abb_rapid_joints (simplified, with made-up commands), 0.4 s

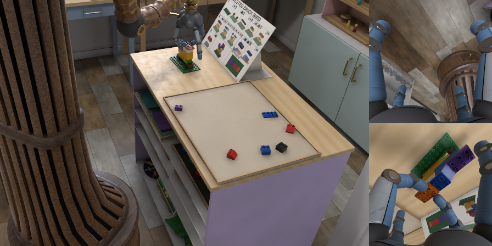R joints -29 25 37 79 -15 -99 28, 700 -201 897, 0 0 -100, 81 -59 0, 25, tips 0 -22 163, 115 0 177, 0 22 163, -115 0 177. L joints -32 24 105 69 -26 -64 85, 429 493 640, 0 0 -100, 85 -53 0, 195, tips 0 110 179, 110 0 179, 0 -110 179, -110 0 179. Torso joints 572. Base. Camera -848 -930 1787, 71 33 -62, 46 -89 5
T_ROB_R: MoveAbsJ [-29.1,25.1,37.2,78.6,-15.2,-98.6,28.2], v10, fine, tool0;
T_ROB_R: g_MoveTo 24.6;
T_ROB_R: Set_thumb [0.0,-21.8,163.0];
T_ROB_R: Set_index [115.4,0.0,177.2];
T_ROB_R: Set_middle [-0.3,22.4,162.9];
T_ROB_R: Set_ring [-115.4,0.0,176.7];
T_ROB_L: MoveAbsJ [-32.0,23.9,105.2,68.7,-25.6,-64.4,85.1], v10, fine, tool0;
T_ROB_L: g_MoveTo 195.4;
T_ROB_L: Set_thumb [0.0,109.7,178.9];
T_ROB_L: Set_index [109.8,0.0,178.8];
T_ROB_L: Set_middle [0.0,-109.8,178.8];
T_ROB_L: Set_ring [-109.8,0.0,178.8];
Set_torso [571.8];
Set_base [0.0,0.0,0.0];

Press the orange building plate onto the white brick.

T_ROB_R: MoveAbsJ [-28.7,25.0,37.5,76.9,-14.2,-96.5,28.0], v20, fine, tool0;
T_ROB_R: g_MoveTo 9.8;
T_ROB_R: Set_thumb [0.0,-6.8,151.3];
T_ROB_R: Set_index [115.5,0.0,177.1];
T_ROB_R: Set_middle [-0.3,-2.2,144.2];
T_ROB_R: Set_ring [-115.5,0.0,176.5];
T_ROB_L: MoveAbsJ [-31.7,24.0,104.8,68.4,-25.8,-64.3,85.3], v10, fine, tool0;
Set_base [0.0,0.1,0.0];
